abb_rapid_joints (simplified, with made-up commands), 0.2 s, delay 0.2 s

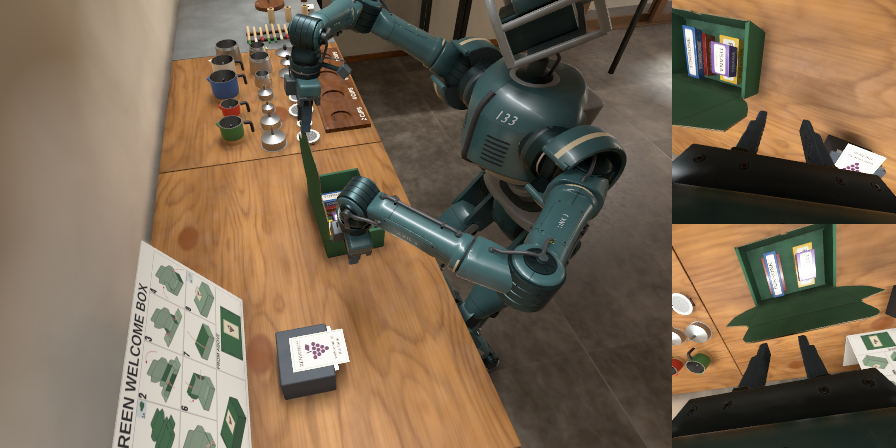R joints 120 32 -98 82 -71 98 -126, 510 -161 1101, 11 -2 -99, 6 100 -1, 40. L joints 94 40 -86 92 104 -84 47, 495 133 961, -2 -27 -96, 8 96 -27, 47. Torso joints 336. Base. Camera 692 709 1685, -19 -66 -73, -95 30 -2
T_ROB_R: MoveAbsJ [119.6,31.6,-98.2,82.4,-71.5,97.6,-125.9], v10, fine, tool0;
T_ROB_R: g_MoveTo 40.1;
T_ROB_L: MoveAbsJ [93.7,40.1,-86.3,91.9,103.7,-84.0,47.3], v10, fine, tool0;
T_ROB_L: g_MoveTo 46.8;
Set_torso [336.4];
Set_base [0.0,0.0,0.0];

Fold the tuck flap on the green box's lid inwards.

T_ROB_R: MoveAbsJ [117.9,32.8,-98.7,85.7,-72.7,95.4,-124.2], v100, fine, tool0;
T_ROB_R: g_MoveTo 0.1;
T_ROB_L: MoveAbsJ [93.7,38.8,-86.3,90.8,103.5,-84.0,47.5], v40, fine, tool0;
T_ROB_L: g_MoveTo 6.8;
